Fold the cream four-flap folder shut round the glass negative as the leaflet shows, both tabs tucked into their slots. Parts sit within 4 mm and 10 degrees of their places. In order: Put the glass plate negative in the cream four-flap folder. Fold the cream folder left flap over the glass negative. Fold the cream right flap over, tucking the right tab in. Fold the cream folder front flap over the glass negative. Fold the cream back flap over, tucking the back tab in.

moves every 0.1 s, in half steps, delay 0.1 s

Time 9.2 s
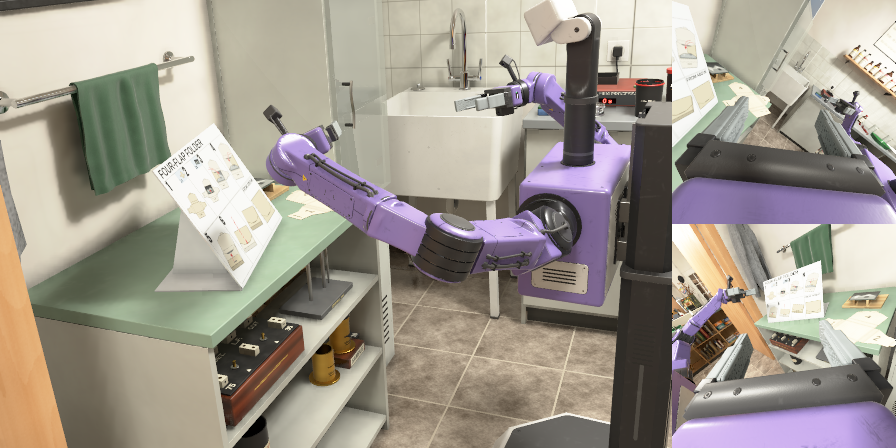C520 R574593683407507464466518592094e685647712 L483587603515507599591461489094e536608497

hold
R500496500 L500496500
R500486500e500486500 L500486500e500486500
R500470500e500470500 L500470500e500470500
R500452500e500454500 L500452500e500454500
R502440499e497442503 L502440499e501444502
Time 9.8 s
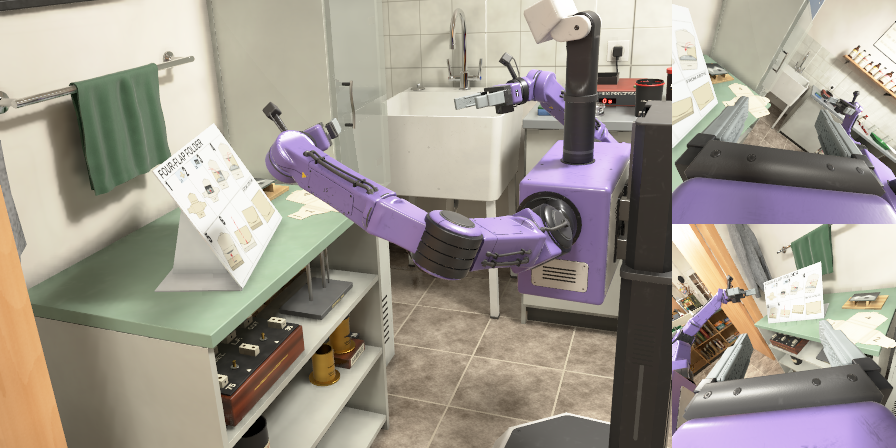C520 R574589683407507464466518592094e684643713 L483583603515507599591461489094e536604497

R500438500e498440505 L500438500e501444502
R500442500e497444503 L500442500e501448502
R500448500e498448501 L500448500e500450500
R500450500e500450500 L500450500e500450500
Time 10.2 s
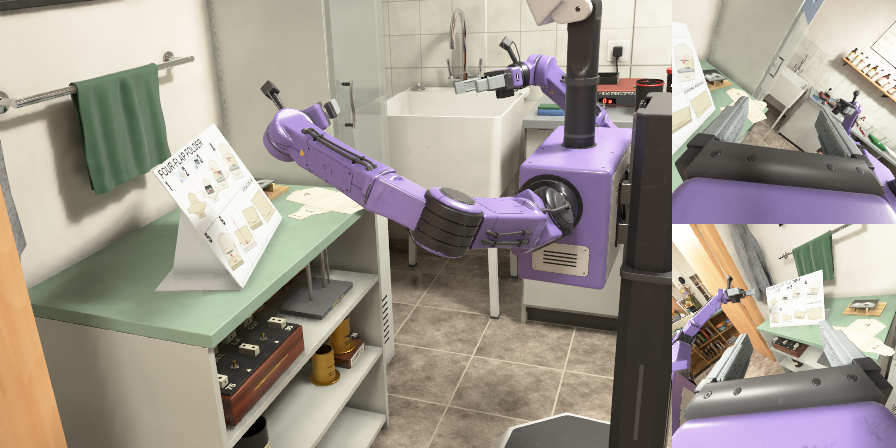C520 R574579683407507464466518592094e684633713 L483573603515507599591461489094e536595497

R500454500e501454497 L500454500e500452500
R500452500e500452500 L500450500e500450500
R500452500e499452498 L500452500e500452500
R500450500e500450500 L500450500e500450500
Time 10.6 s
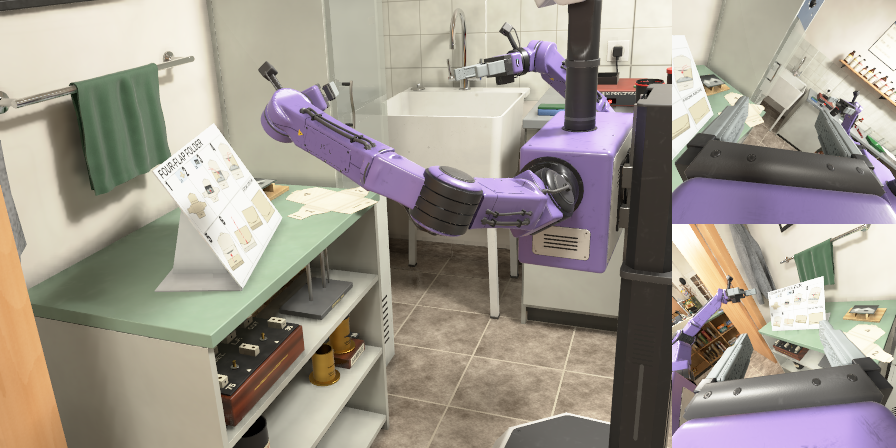C520 R574570683407507464466518592094e684625713 L483564603515507599591461489094e536586497

R502450499e500450500 L500450500e500450500
R502452499e502454499 L500454500e500452500
R500462500e504460494 L500462500e501456497
R500478500e504474494 L500478500e500470496
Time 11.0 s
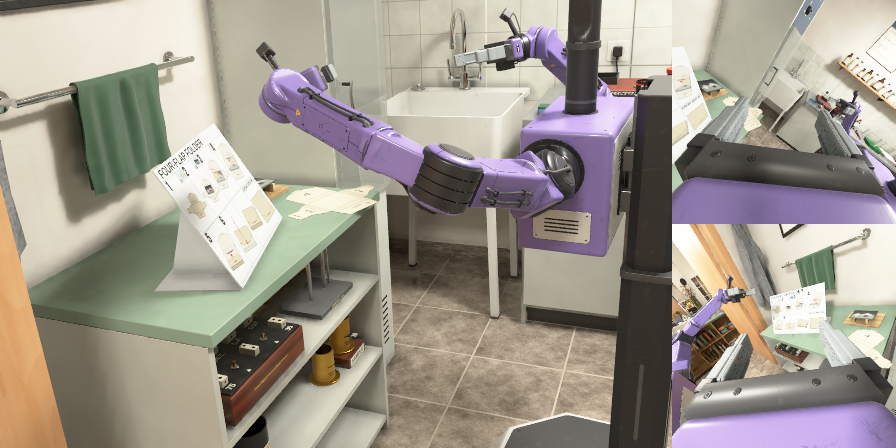C520 R574562683407507464466518592094e684616713 L483556603515507599591461489094e536578497

hold
R500498500
hold
hold
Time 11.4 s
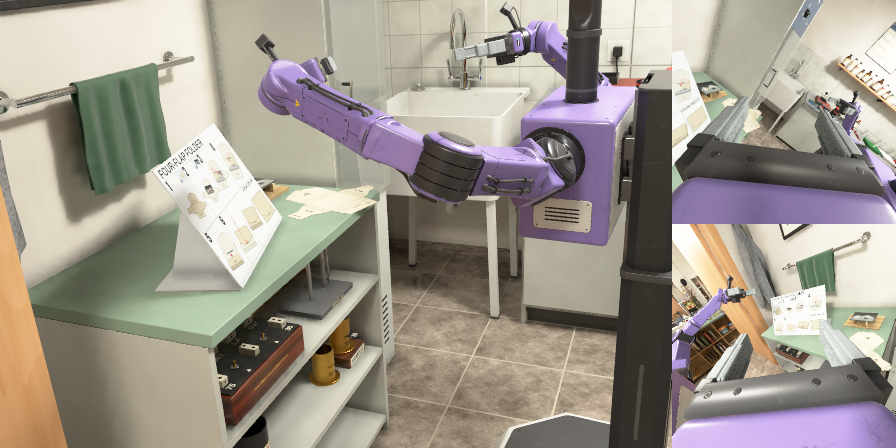C520 R574560682407507464466518592094e685615712 L483555603515507599591461489094e536576497

hold
hold
L501496502
L500488504504498500500
L497474510511498502500
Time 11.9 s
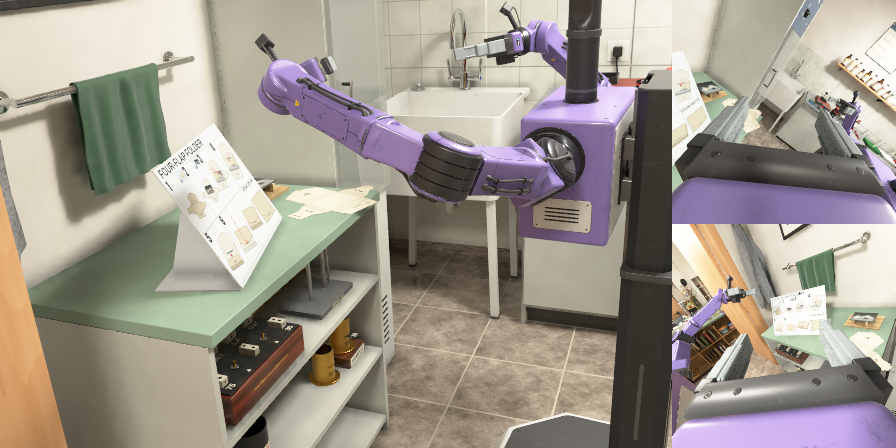C520 R574560683407507464466518592094e685615712 L483554603514506599591461489094e536576497

L495460515519496504500
L491444521525492503500e498486507
L486430525529488504500e498478511
L478416526534482504500e499474513
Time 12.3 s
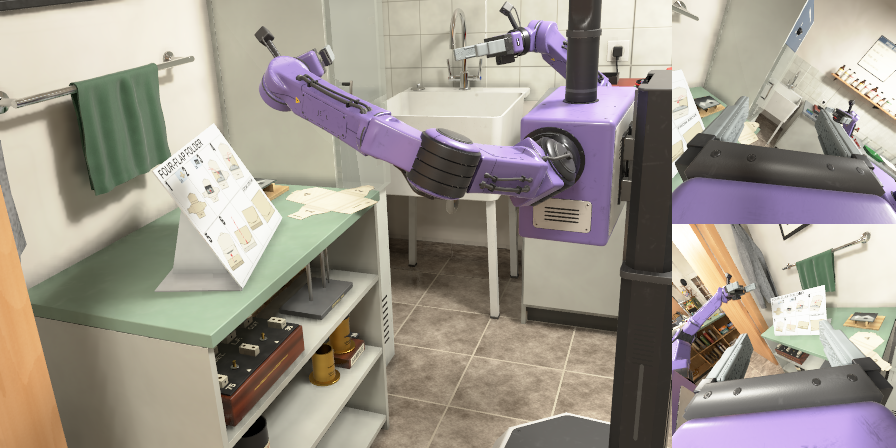C520 R574560683407507464466518592094e685615712 L481545606511494599593465488094e536574498

L470410527536476503500e498474516
L458406525537470503500e496474519
L447410525536462499500e496474519
L436418523530456495500e498468522
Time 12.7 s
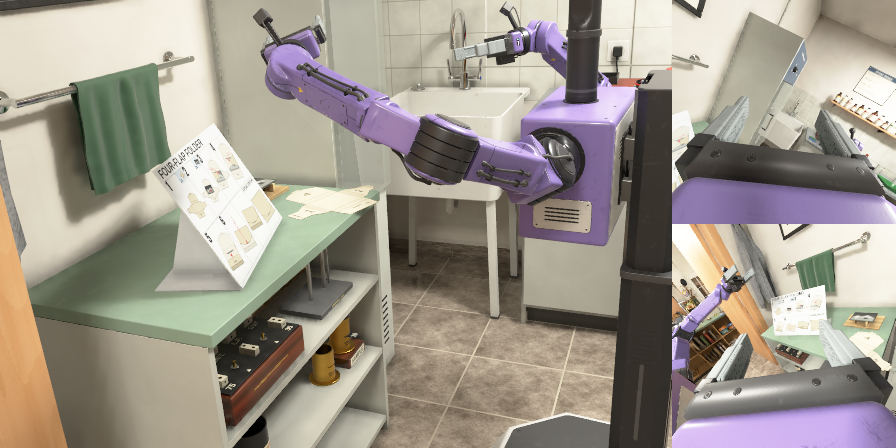C520 R574560683407507464466518592094e685615712 L474528611492470595595468498094e535569502

L427434522522450491500e499464524
L421456522512444487500e502460527
L419484523499442481500e503460529
L421514524486442473500e505458530
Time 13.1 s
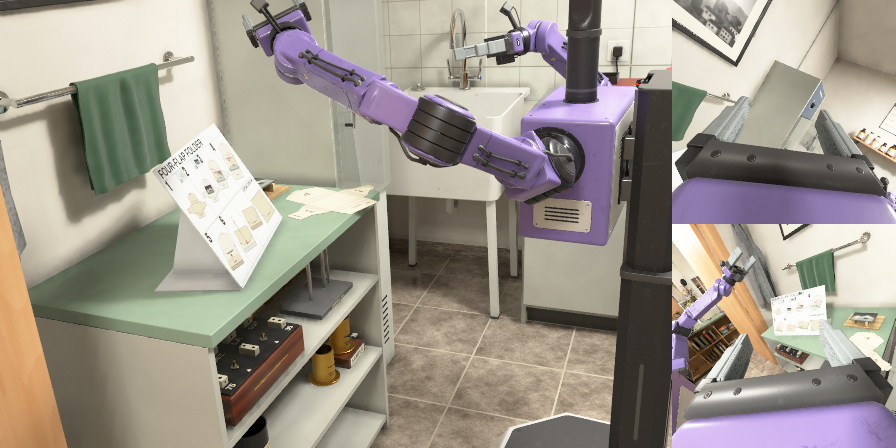C520 R574560683407507464466518592094e685615712 L462521615465466587590461521094e535562506

L434546528469448469500e506458532
L452578531454456464500e507458534
L475608535441468463500
L491632533430480463500
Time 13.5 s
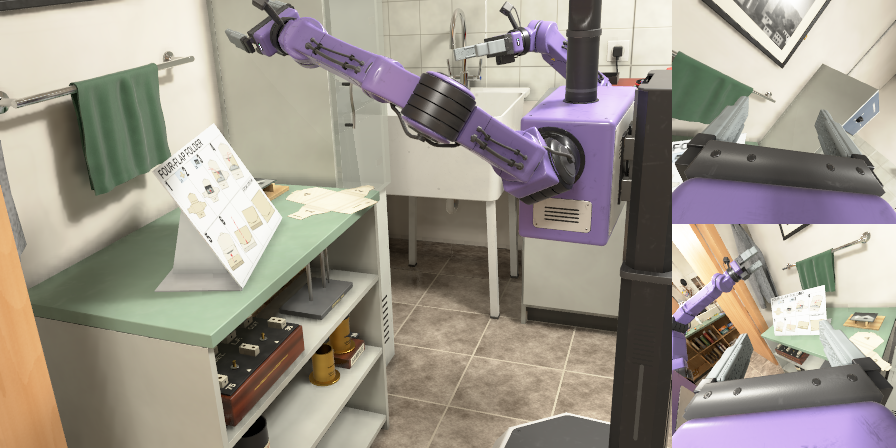C520 R574560683407507464466518592094e685615712 L453532620438494578571455553094e536555512

L503650531422492470500e504464544
L510662526416506477500e497470548
L510664520417518485500e492478550
L508662514419528490500e484488553
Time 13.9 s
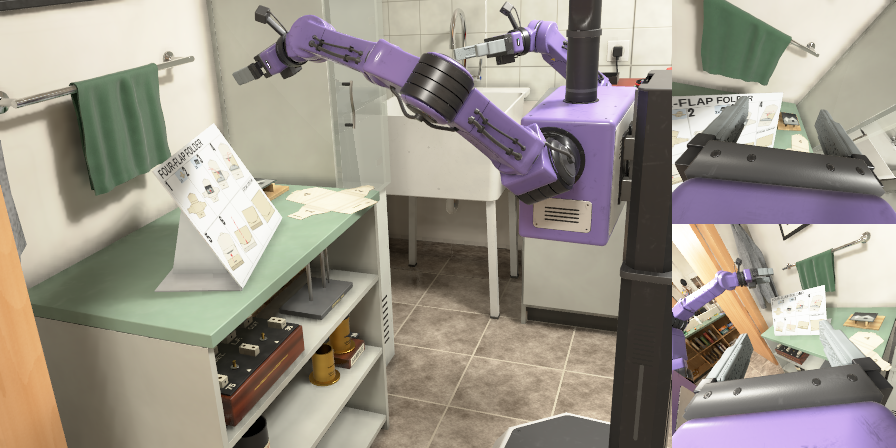C520 R574560683407507464466518592094e685615712 L453558625440539570566475571094e536550520

L510654509424534493500e480494555
L515646505431540492500e478498554
L523634504439546491500e479500551
L531622503447550490500e480504548
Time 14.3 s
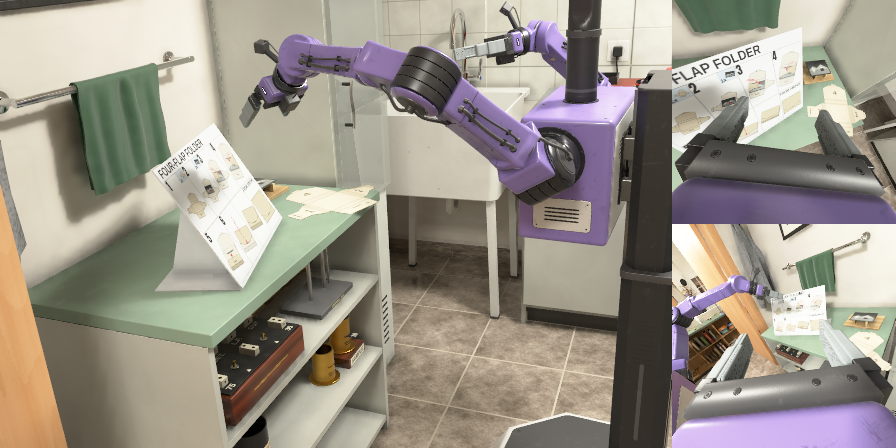C520 R574560683407507464466518592094e685615712 L456584626457569558580500560094e532549529

L536608503456552491500e484504547
L540596504462550491500e485506544
L540582504469548491500e486506542
L540570504474546489500e486508537
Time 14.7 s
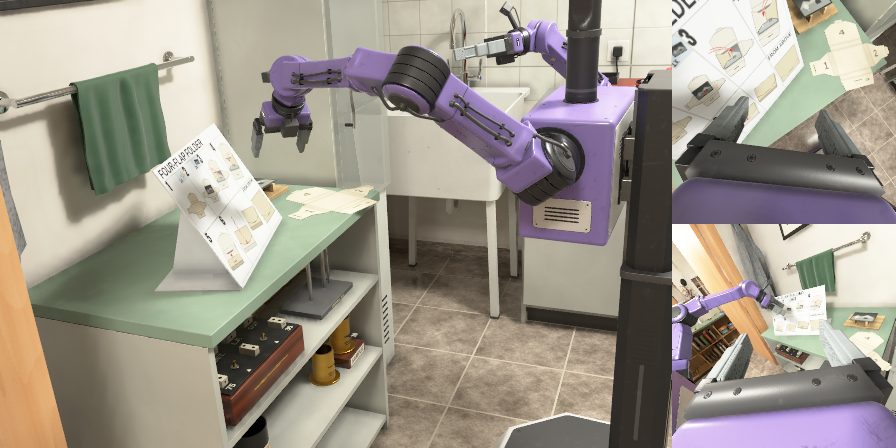C520 R574560683407507464466518592094e685615712 L462602627477584549594507532094e529550537

L536558505480542488500e488508535
L534548504486538491500e490508530
L529538504490532491500e492508524
L525530503493526492500e495506519
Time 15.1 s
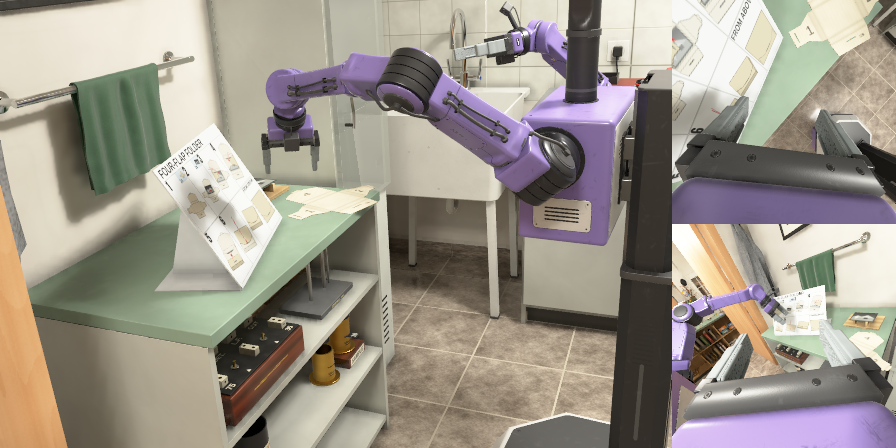C520 R574560683407507464466518592094e685615712 L468611628494590544600503508094e528551542

L519522504495520493500e495504515
L511514502497514497500e497502510
L506508500
hold
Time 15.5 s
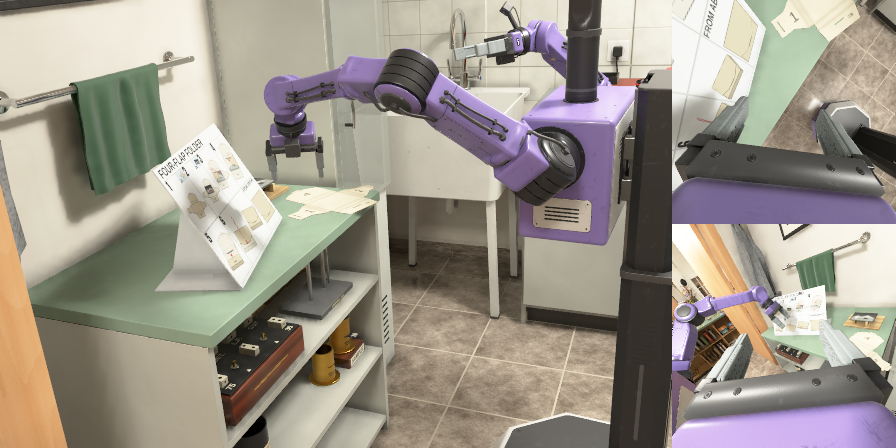C520 R574560683407507464466518592094e685615712 L471614628500591542600500499094e527552544

L502500499
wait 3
R499498498497500499500
R499496492490498497500 L500500500
R495492482481494495500
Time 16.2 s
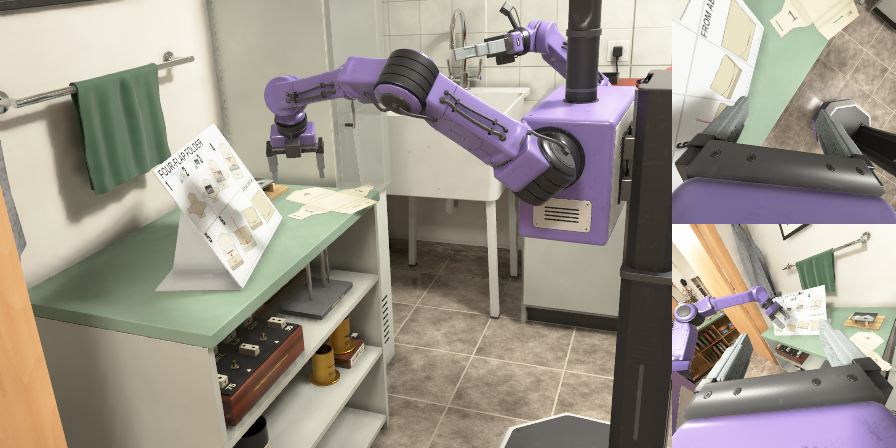C520 R574560682407507464466519592094e685615713 L471614628500591542600500499094e527552544

R494488472471490492500
R491484465459488488500
R490480457449484483500
R487476449438482479500
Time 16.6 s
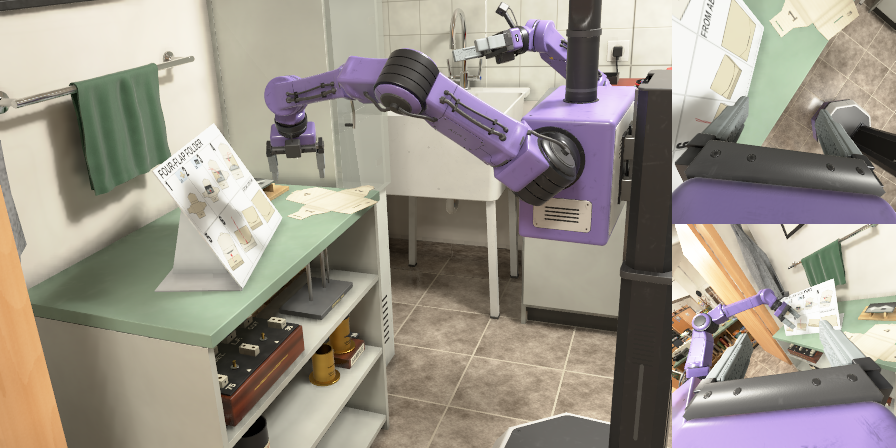C520 R573558678409505458462538585094e683611714 L471614628500591542600500499094e527552544

R487474443427478472500
R485470439417476463500
R482468436408474456500
R479464433401472448500
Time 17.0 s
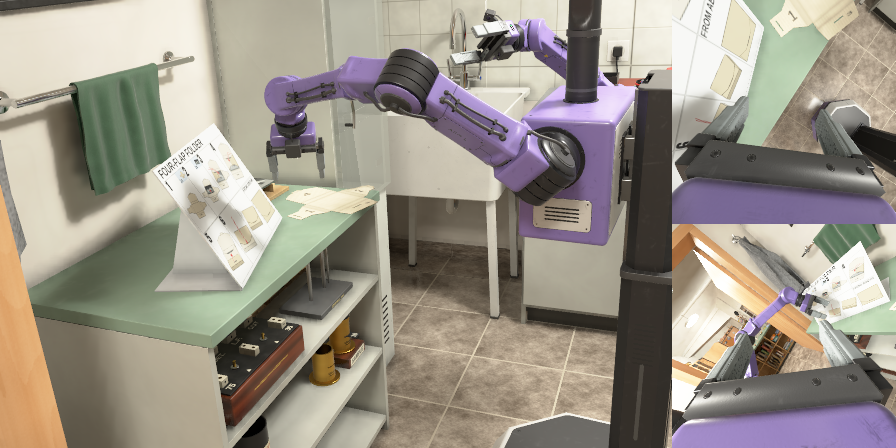C520 R570553668416499445464576554094e680603718 L471614628500591542600500499094e527552544

R475464435393472438500
R469466437385470430500
R462468440380470422500
R455474444375472413500
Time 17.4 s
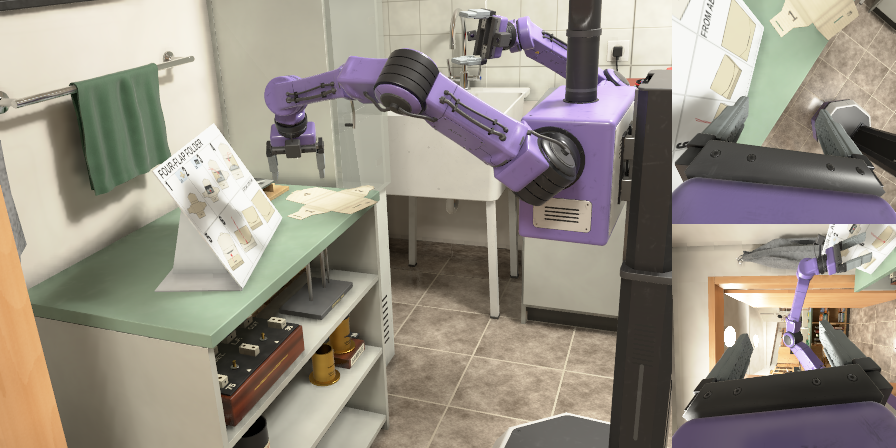C520 R566547657424489435494599490094e673593722 L471614628500591542600500499094e527552544

R446480448371472404500
R437492453367474395500
R426504458365476389500
R419520463362482386500
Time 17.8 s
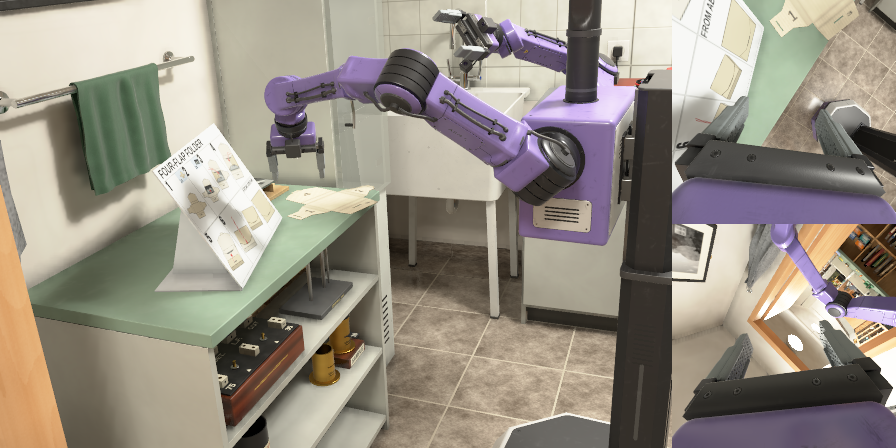C520 R556544648426481435549551430094e663580724 L471614628500591542600500499094e527552544

R412538467360488382500e425438499
R411558470359494378500e422438492
R412576472361502378500e420440488
R415598473363510379500e418442482
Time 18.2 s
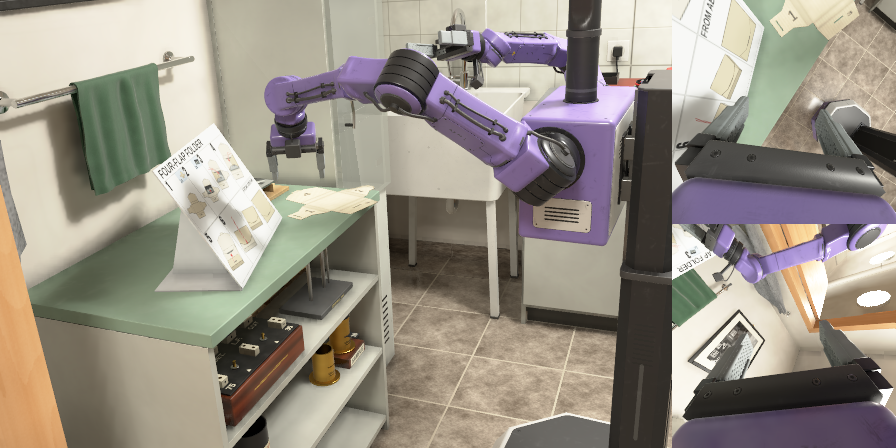C520 R541551642418486444554447435094e650570723 L471614628500591542600500499094e527552544

R422618476367522382500e416446477
R434634478370532385500e416450472
R448646481376544389500e415456468
R466656485384554393500e418460465
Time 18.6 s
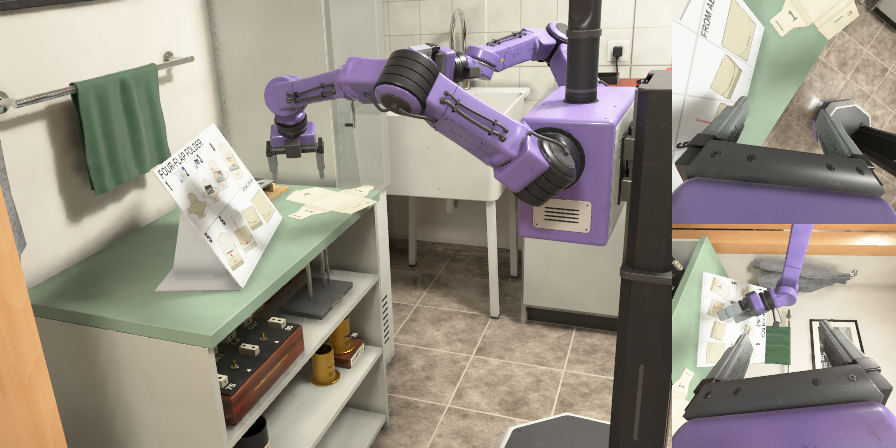C520 R527571638409509459490401501094e635561719 L471614628500591542600500499094e527552544

R483662489395564399500e418464461
R502662493404570406500e423468457
R518658495416578415500e425474456
R533650498427582421500e430478456
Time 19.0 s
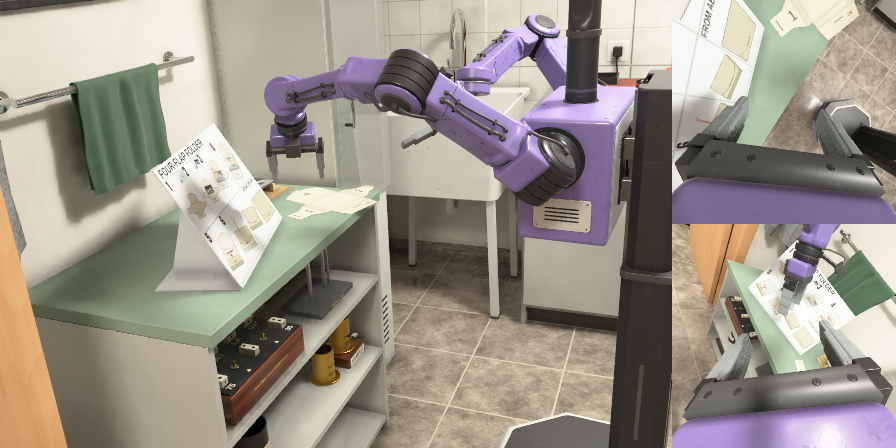C520 R524599636413543477454442567094e621556712 L471614628500591542600500499094e527552544

R546640502439584429500e433482455
R556628506450584438500e440486455
R561612509462582446500e445490457
R564598510471578453500e450492459
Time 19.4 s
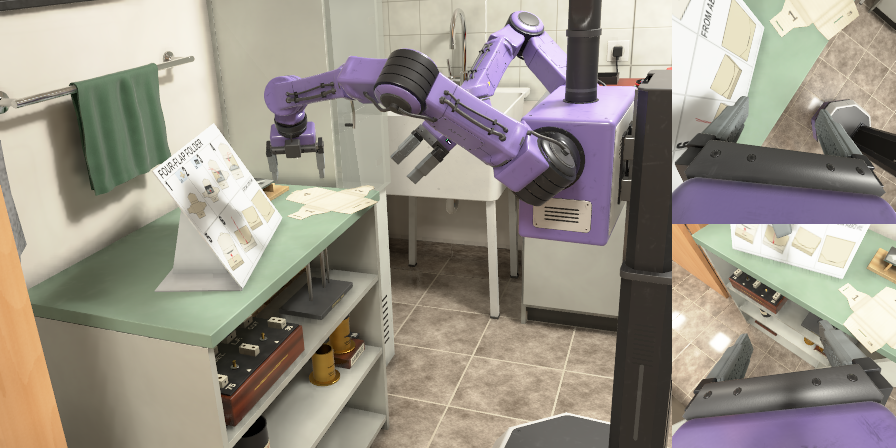C520 R532623636430571495482489598094e611554705 L471614628500591542600500499094e527552544

R564582510479572461500e455494462
R561570509483566468500e461496466
R557556510490558474500e469498469
R550546508494548479500e473500474
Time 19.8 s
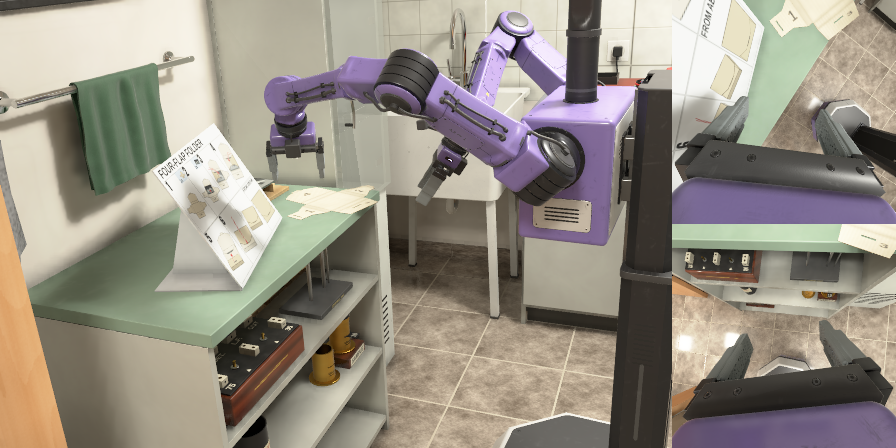C520 R543637638450586511524502597094e604553699 L471614628500591542600500499094e527552544

R541534508498538484500e479500478
R530524506498528488500e485500482
R519514504499520492500e489500489
R510508503
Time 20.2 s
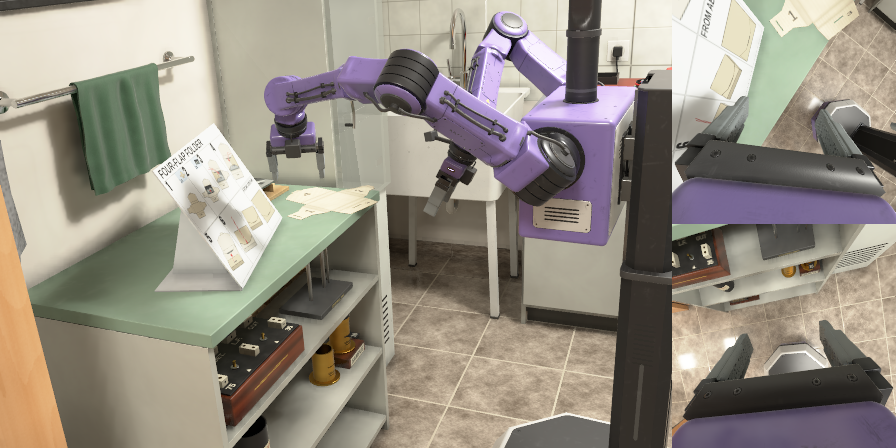C520 R550643639461590519545501589094e601553696 L471614628500591542600500499094e527552544

R504502500
hold
hold
B502500498
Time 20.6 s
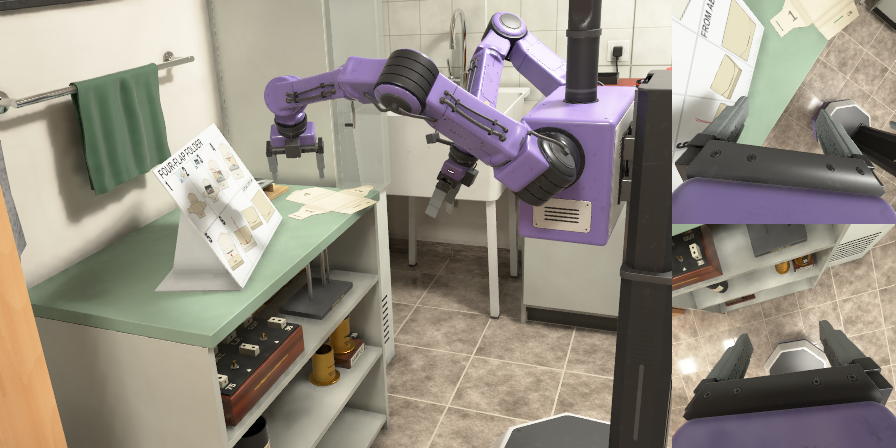C520 R551643639463591520548500588094e600553696 L471614628500591542600500499094e527552544

B510500489
B524499474
L496504506 B538499458
L494508511499500498500 B549498447
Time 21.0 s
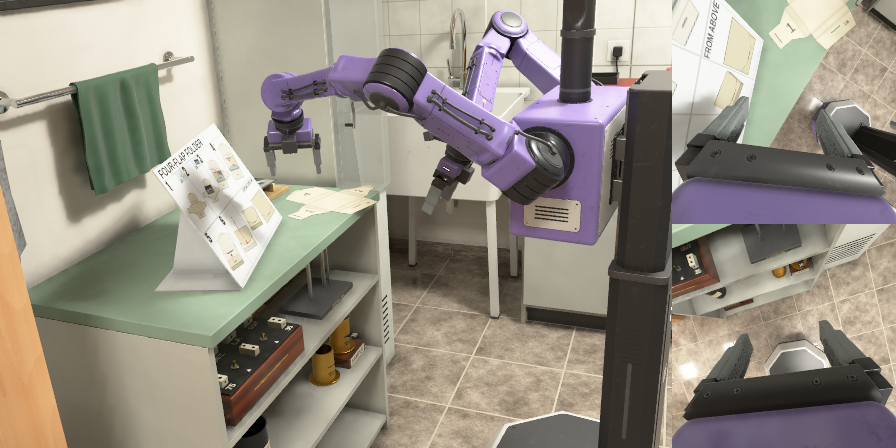C520 R547643648464590523554500584094e600553702 L466613643503590542600501492094e516552556

R497504508 L495506510 B556497438
B561496432
B563496431
L503498503 B561496434
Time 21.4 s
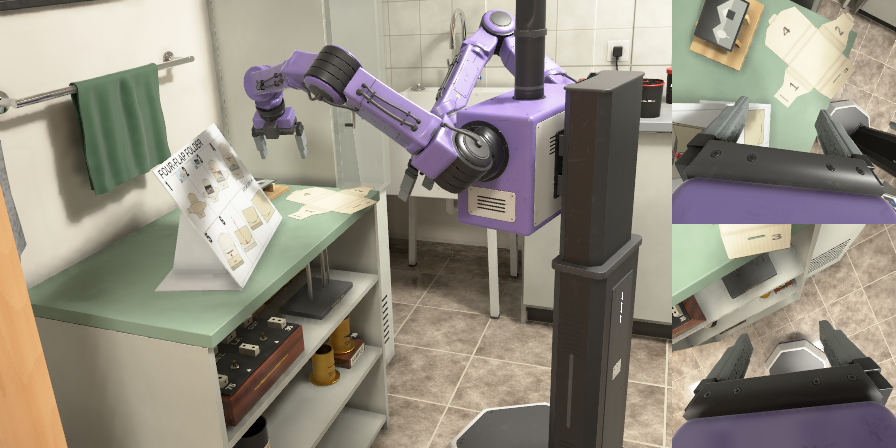C520 R537643682470591530571500571094e600553720 L457614694513591540595500470094e490552593

B556497440
B547498450
L502496495 B535498463
B521499476
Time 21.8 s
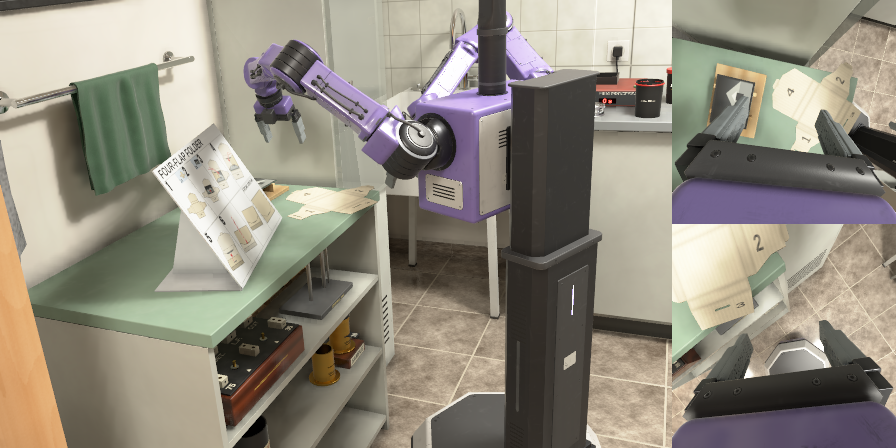C520 R535644704475591533580500560094e603553734 L457615728518591538590500457094e474552625

R502496495 L503494490
R500496494
R500498494
hold
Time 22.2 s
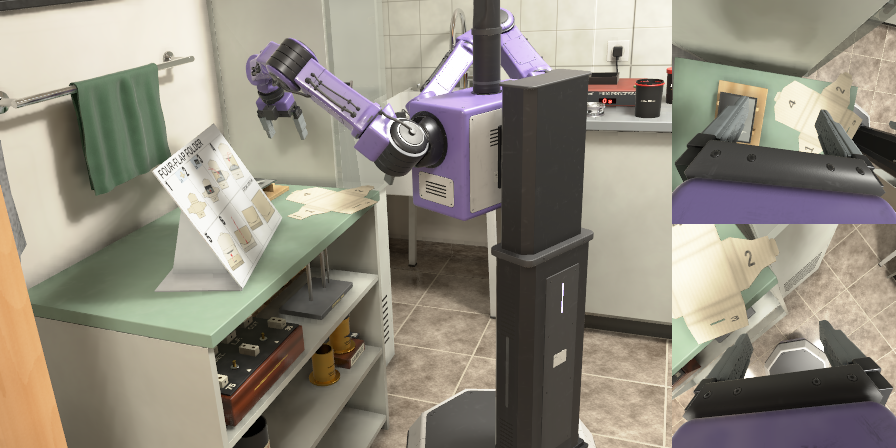C520 R534643704475591534580500560094e603553735 L457614727518591538590500457094e473552628

hold
L499502503
hold
hold
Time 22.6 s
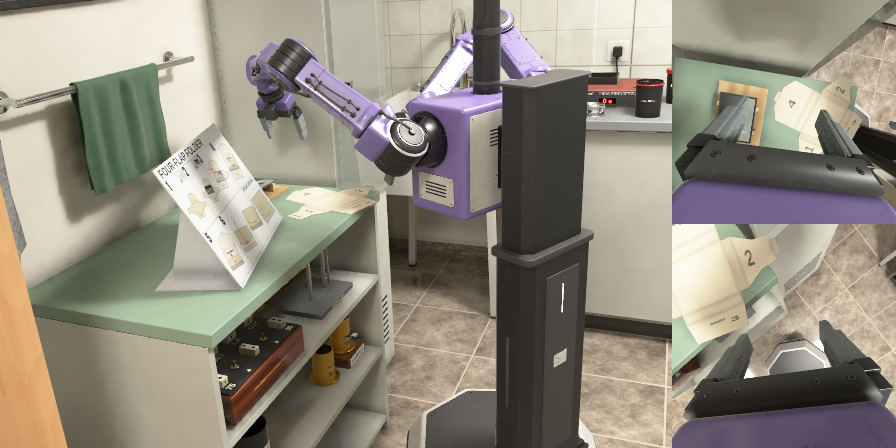C520 R535643705475591534580500560094e603553735 L457614728518591538590500457094e473552628

hold
hold
L459518509
L420538514
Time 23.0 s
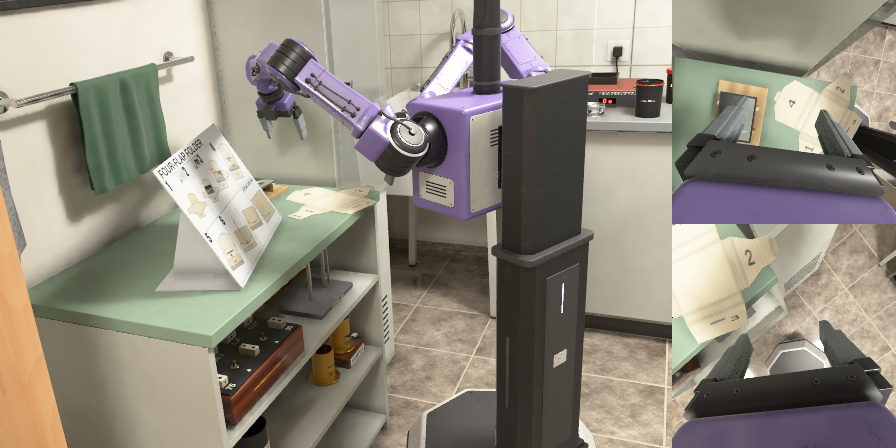C520 R535643705475591534580500560094e603553735 L456614728518591538590500457094e473553628

L391562518
L389578519
L398590520
L412592517
